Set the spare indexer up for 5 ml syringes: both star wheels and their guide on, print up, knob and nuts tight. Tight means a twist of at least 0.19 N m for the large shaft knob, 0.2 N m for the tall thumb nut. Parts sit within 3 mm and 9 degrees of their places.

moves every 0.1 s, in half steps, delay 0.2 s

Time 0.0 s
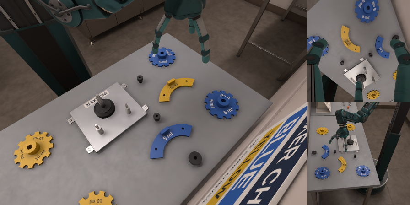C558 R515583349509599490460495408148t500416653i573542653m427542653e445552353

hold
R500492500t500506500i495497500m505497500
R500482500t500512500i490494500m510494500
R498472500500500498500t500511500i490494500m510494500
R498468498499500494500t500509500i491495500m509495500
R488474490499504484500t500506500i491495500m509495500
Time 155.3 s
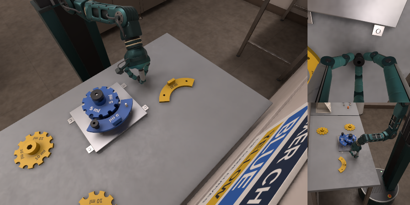C558 R477639367500600501464499593023t500481653i517510653m483510653e415582419

R500498500t500530482i464479470m536479471
R500490500
R500476500m534481473
R499452492
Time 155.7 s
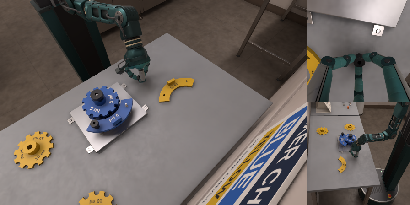C558 R477639367500600501464499593017t500484651i516509651m486508650e415582419

R496430480500502500500
R490420457
R484426436500504500500
R480444416
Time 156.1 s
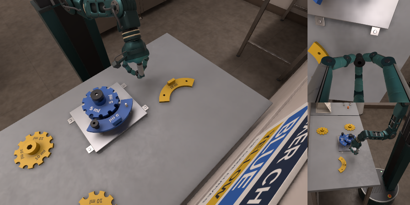C558 R476628364500600500464500593017t500484650i516509651m486508650e416582418

R479464406
R478484400
R478494400
R479498408500498500500
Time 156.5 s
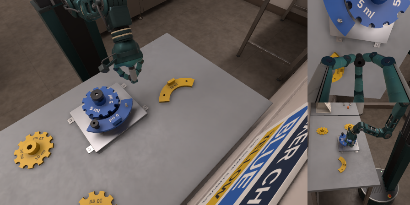C558 R472617347501600501466500594017t500484650i516509651m486508650e422581410

R482500422498496500500
R486500446
R493500471
hold
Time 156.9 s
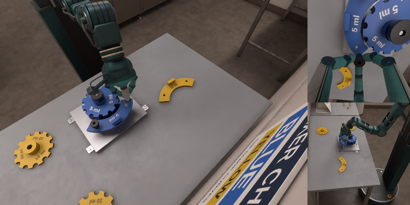C558 R468617329500600501464499593017t500484650i516509651m486508650e427578399

hold
R500500500
R500500500
hold
